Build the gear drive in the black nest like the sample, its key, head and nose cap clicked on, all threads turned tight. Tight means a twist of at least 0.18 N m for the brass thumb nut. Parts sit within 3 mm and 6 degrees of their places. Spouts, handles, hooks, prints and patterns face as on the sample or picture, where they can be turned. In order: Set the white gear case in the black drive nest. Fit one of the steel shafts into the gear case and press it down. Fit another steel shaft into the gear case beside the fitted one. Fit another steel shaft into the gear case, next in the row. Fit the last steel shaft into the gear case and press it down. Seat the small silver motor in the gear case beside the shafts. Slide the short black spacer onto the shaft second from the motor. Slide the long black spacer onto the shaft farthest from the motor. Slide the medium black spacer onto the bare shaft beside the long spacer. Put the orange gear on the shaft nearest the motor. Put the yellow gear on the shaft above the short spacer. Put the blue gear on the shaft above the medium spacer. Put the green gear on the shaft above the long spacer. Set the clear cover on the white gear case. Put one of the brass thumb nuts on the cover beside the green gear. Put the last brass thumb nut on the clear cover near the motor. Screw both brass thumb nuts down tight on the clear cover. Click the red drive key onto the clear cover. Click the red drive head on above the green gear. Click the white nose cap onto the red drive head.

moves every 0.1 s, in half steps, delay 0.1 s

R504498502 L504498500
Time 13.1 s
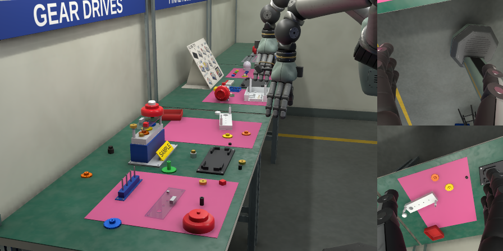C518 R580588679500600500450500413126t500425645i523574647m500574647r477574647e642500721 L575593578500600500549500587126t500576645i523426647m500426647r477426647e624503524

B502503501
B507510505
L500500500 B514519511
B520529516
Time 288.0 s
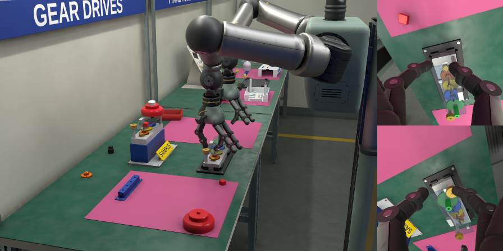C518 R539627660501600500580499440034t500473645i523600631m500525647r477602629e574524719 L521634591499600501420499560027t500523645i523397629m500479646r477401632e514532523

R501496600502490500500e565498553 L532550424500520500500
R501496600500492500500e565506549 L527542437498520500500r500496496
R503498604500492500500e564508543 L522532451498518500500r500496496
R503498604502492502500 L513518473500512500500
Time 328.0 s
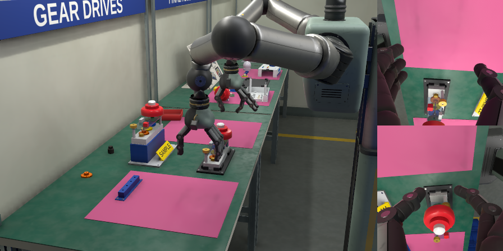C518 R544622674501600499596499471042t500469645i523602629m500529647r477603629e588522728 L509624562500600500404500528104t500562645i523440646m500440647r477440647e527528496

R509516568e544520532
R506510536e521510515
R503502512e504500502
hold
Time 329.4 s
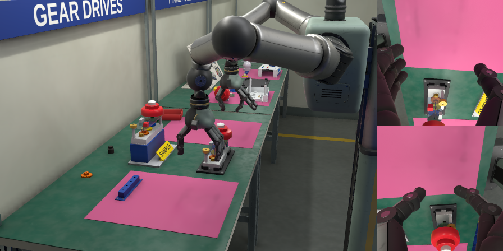C518 R545625686500600500596500471042t500469645i523602629m500529647r477603629e594525732 L509624562500600500404500528104t500562645i523440646m500440647r477440647e527528496

done
